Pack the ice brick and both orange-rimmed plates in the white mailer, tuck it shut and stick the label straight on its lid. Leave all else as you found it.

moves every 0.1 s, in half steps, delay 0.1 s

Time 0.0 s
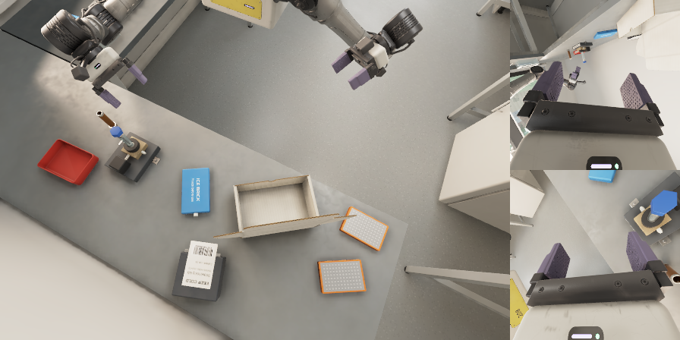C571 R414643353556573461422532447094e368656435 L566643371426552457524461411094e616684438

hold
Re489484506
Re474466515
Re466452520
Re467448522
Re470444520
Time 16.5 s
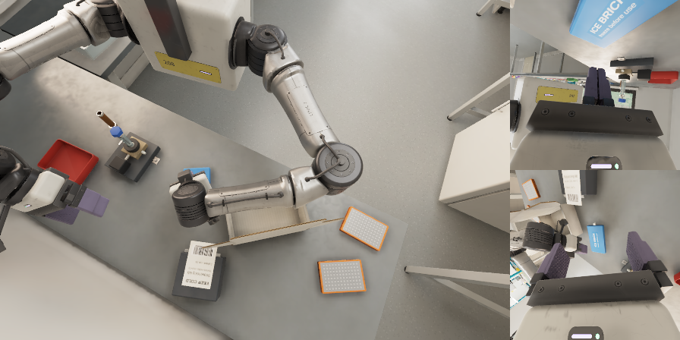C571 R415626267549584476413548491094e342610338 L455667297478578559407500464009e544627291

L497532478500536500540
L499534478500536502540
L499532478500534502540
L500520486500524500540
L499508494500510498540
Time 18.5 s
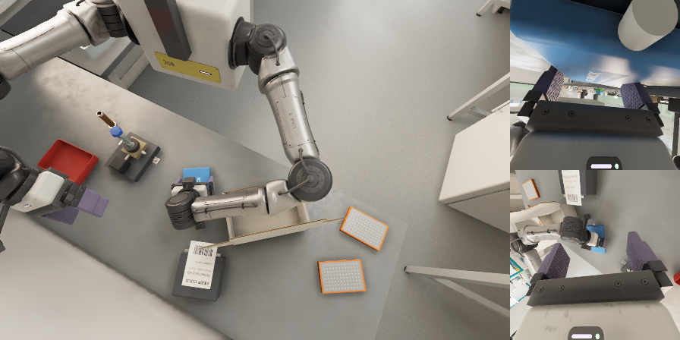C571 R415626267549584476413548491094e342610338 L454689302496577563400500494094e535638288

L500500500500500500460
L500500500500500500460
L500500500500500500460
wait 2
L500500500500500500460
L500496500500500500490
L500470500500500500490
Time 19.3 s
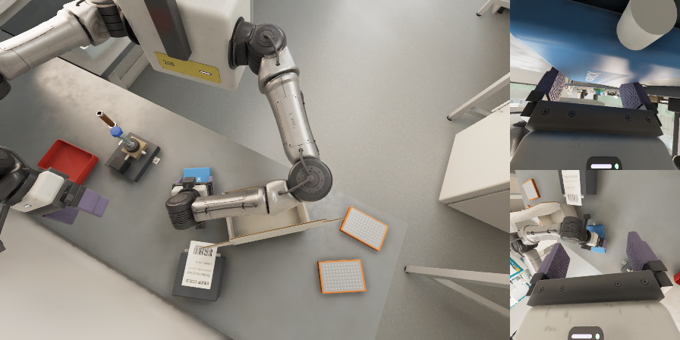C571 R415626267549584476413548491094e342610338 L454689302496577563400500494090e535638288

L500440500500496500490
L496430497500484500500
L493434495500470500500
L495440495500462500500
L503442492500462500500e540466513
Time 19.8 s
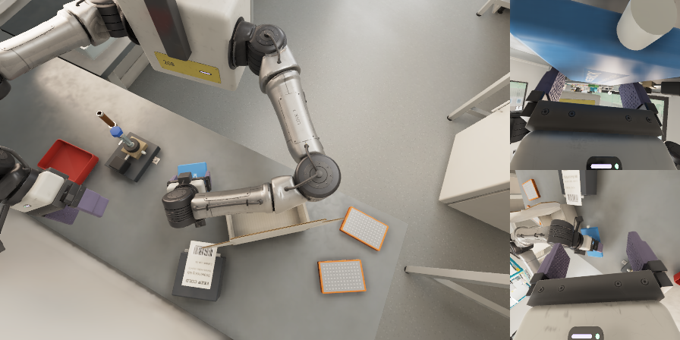C571 R415626266549584476413548491094e342610338 L453676301489577562402500482090e538633289

L513446488500462500500e551470518
L524450485500462500500e553474523
L534460483500460500500e564482530
L542470482500462500500e567482536
L548480482500462500500
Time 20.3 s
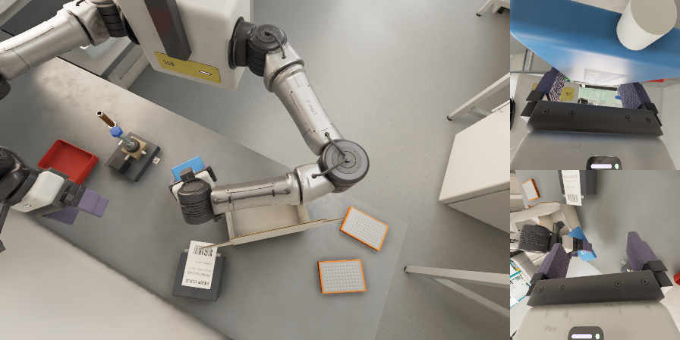C571 R415626266549584476413548491094e342610338 L458663298468577554414500449090e552626294

L552486479500462500500
L552490479500462500500
L552496477500462500500
L552500479500462500500
L554502479500462500500
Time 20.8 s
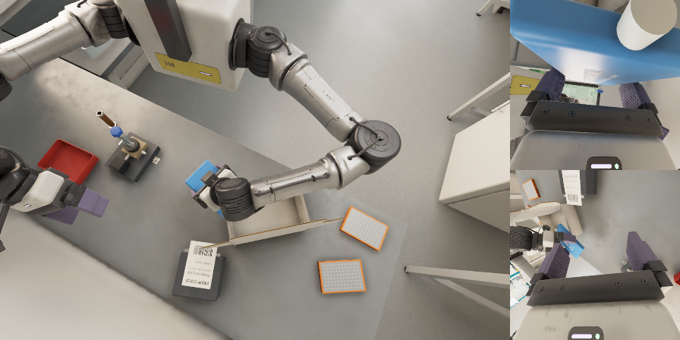C571 R415626267549584476413548491094e342610338 L471660293451577540437500422090e569624306

L553504477500462500500
L553506477500462500500
L553508475500462498500
L553508475500462498500e541500551
L553508475500462500500e537498552
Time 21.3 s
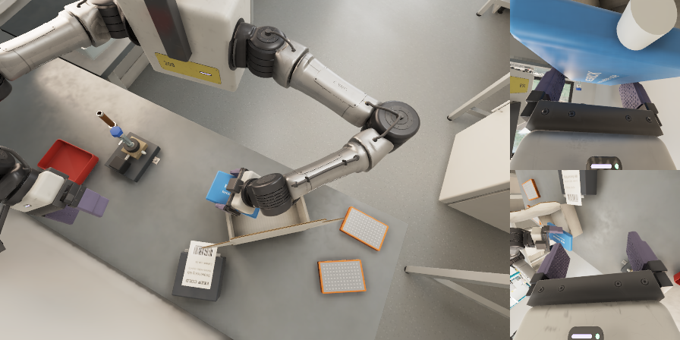C571 R415626267549584476413548491094e342610338 L486661286439577518471500404090e585626322

L553510473500462500500
L552512469500462500500
L550508467500462500500
L550506463500460498500
L544506462500464498500
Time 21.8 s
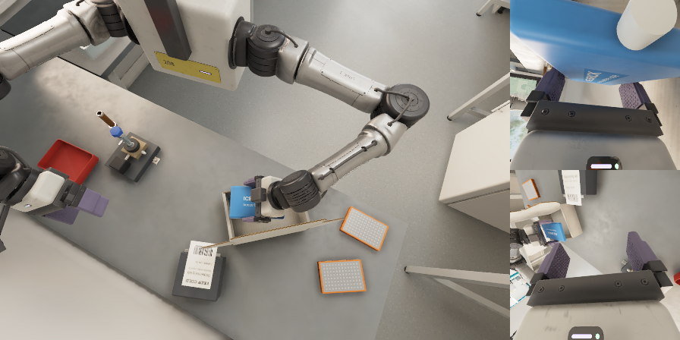C571 R415626267549584476413548491094e342610338 L499664279436577499502500400090e591627332

L527504474500478500500
L509500491500492500500
hold
hold
L498538500
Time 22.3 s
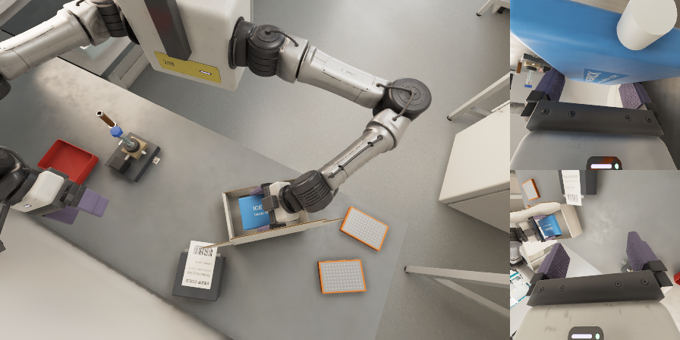C571 R415626267549584476413548491094e342610338 L505665274438577488520500402090e593627336

L498578498
L498600500
L500592500
L502568502
L502538500
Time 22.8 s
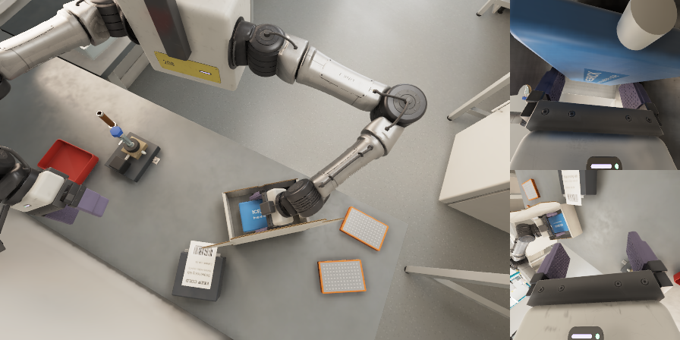C571 R415626267549584476413548491094e342610338 L504685274438577488519500402090e592631333

L502516500
hold
hold
L500500500500498500510
hold
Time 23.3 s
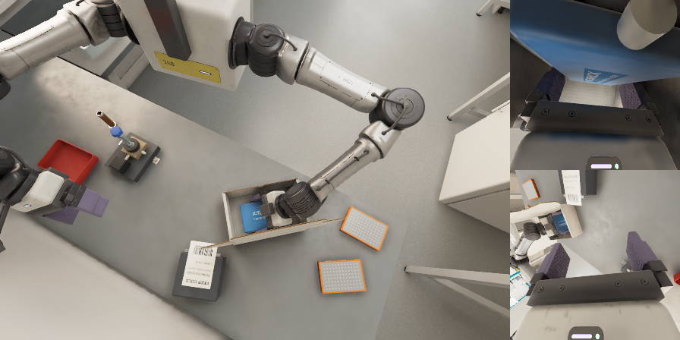C571 R415626267549584476413548491094e342610338 L504688274438577487520500402090e592631333

hold
hold
hold
hold
L500494500
L500456500
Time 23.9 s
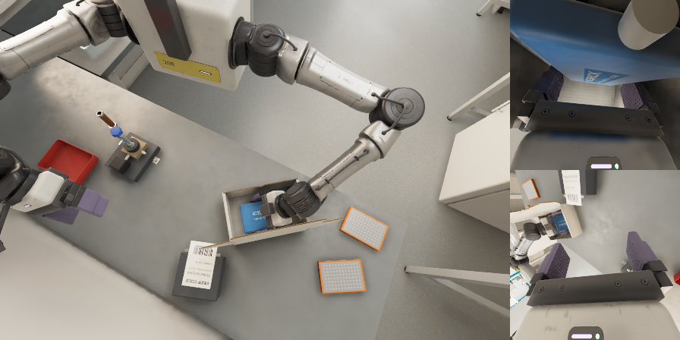C571 R415626267549584476413548491094e342610338 L504688274438577487520500402094e592631333

L500416500
L502392500
L506392503
L535420518
L569456535
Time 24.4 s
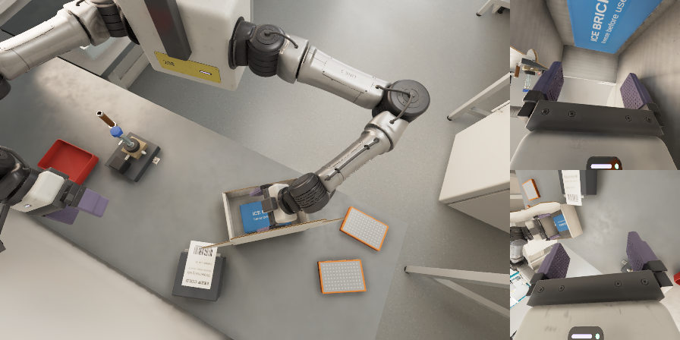C571 R415626266549584476413548491094e342610338 L505665275438577487520499402094e594627339

L592486545
Re500500500 L599500546502502500500e530512595
L598506540502504500500
L597510532500508502500
L600516525501518504500
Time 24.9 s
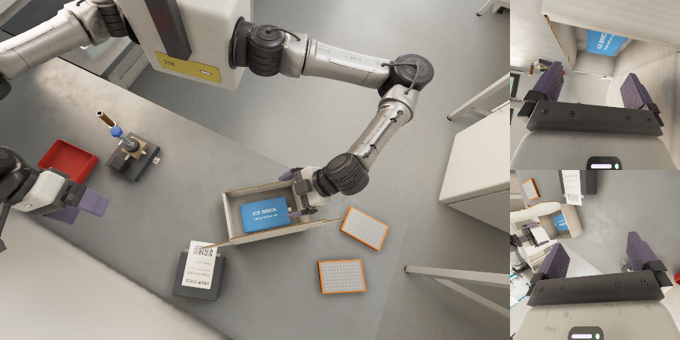C571 R415626267549584476413548491094e342610338 L530662285438577488519500402094e602629362

L603518519501528506500
L604522509502532504500
L602524495502534504500e499504490
L598524479501534504500e493506465
L594524466501534504500
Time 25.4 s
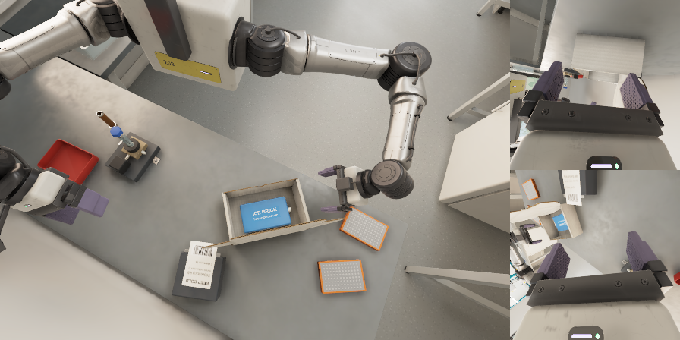C571 R415626267549584476413548491094e342610338 L554667288434575504496502400094e602630366

L591522452501534504500
L585522443500534502500
L582520435498534502500
L576518432498532500500
L563512437500524500500
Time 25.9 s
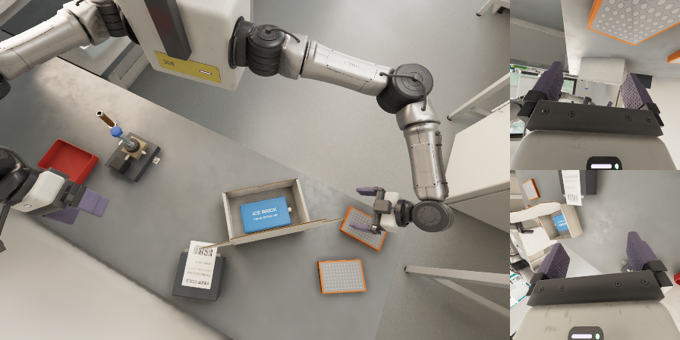C571 R415626267549584476413548491094e342610338 L580673275435572526463500407094e595628339

L550508447500518500500
L544508454500514498500
L532506468
L512502482500504498500
L501502496
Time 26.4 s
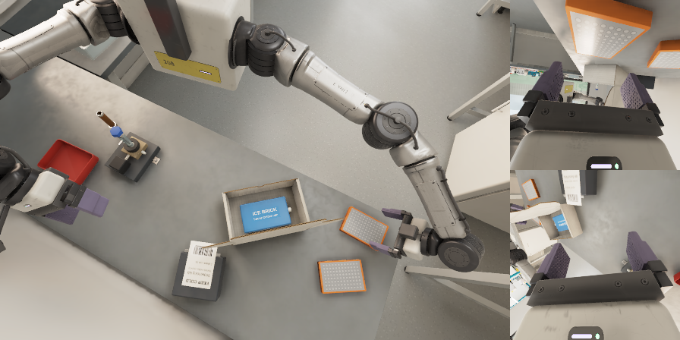C571 R415626266549584476413548491094e342610338 L592675263438571533452499412094e582630319

hold
hold
L487516506
L466540518
L461552527
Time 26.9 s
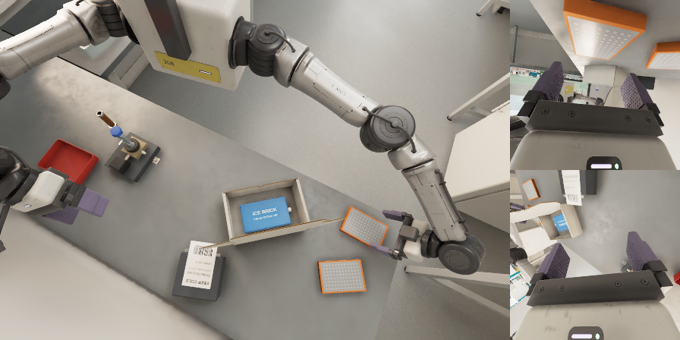C571 R415626266549584476413548491094e342610338 L591676264439572534451500413094e583630320

L467546522
L479538511500500500500
L488532504
L494524503
hold
